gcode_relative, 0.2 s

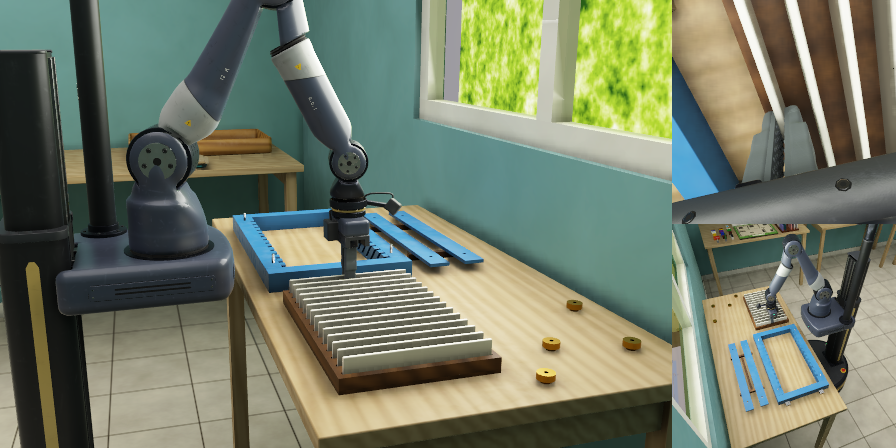R 384 -81 21, 1 0 -100, 0 -100 0, 5. Base. Camera 4 -1312 448, 27 93 -24, 96 -28 0

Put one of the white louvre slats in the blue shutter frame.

G91 G1 X0.6 Y0.3 Z8.5 A0.0 B0.0 C0.0 S0.0
